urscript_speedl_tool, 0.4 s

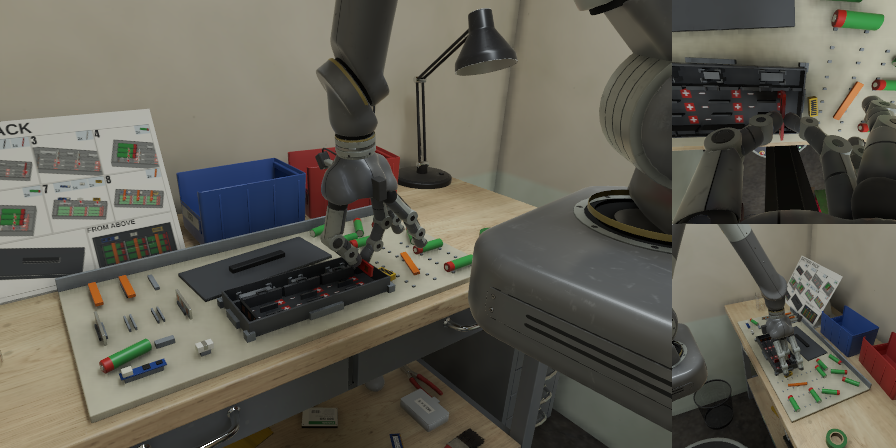R 43 361 737, 7 99 11, 84 -12 53, 0, tips 0 -14 176, 30 102 172, 0 9 178, -30 102 173. Base. Camera 436, 0 39 92, 100 -1 0

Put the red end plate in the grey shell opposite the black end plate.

speedl(in_tool([-0.007, 0.030, 0.011, -0.01, 0.00, 0.00]), a=5)
rq_move(255)
set_thumb([0.000, 0.000, 0.000])
set_index([0.000, 0.000, 0.000])
set_middle([0.000, 0.000, 0.000])
set_ring([0.000, 0.000, 0.000])
set_base([0.000, 0.000, 0.000])
